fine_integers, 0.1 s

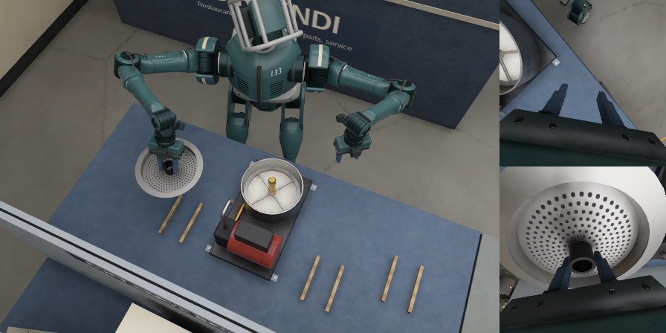R 515 -276 207, 34 -4 -94, 13 99 0, 42. L 400 341 203, -2 0 -100, -33 94 0, 55. Base. Camera 1179 152 1509, -47 -10 -88, -13 99 -4
51481,-27646,20675,1892,27814,-292,4169,40004,34103,20282,5302,-30804,3,5547,0,0,0

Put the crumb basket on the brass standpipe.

49409,-22119,21274,434,27870,-31,2498,39983,34118,20298,5302,-30809,10,5547,-6,12,1
